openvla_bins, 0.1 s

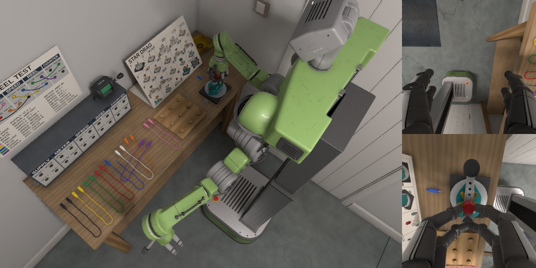R 83 -295 1500, -5 47 88, 84 49 -21, 16, tips 18 -16 146, 18 16 146, -18 5 142, -18 -6 142. L -146 392 1096, -5 46 89, -79 -57 25, 126, tips 18 74 147, 18 -74 147, -18 -74 147, -18 74 147. Base. Camera 1309, 4 -47 -88

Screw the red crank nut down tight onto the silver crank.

126 125 129 126 149 168 2 128 128 128 128 128 128 128 128 128 128 128 128 128 128 128 128 128 128 255 128 128 128 128 128 128 128 128 128 128 128 128 128 128 128
